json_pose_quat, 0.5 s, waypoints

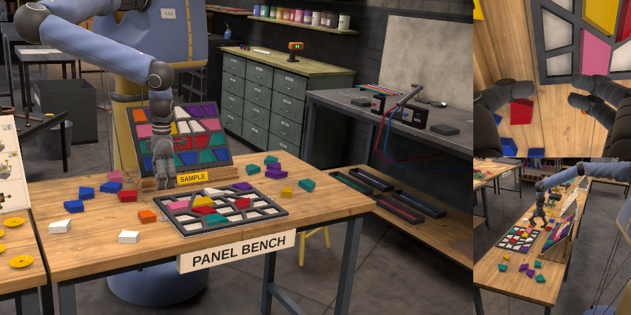R 716 -470 67, 3 -1 -100, 93 -36 3, 46, tips 0 -35 159, 15 34 161, -15 34 161. Base. Camera 1917 -1291 693, -68 65 -34, 68 74 6
{"arm": {"position": [0.716, -0.470, 0.067], "rotation": [0.014, 0.824, 0.567, 0.008], "gripper": 0.046, "thumb": [0.000, -0.035, 0.159], "index": [0.015, 0.034, 0.161], "middle": [-0.015, 0.034, 0.161]}, "base": [0.000, 0.000, 0.000]}

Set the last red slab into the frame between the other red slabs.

{"arm": {"position": [0.632, -0.540, 0.050], "rotation": [0.012, 0.850, 0.527, 0.006], "index": [0.015, 0.034, 0.160], "middle": [-0.015, 0.034, 0.160]}, "base": [0.000, 0.000, -0.001]}
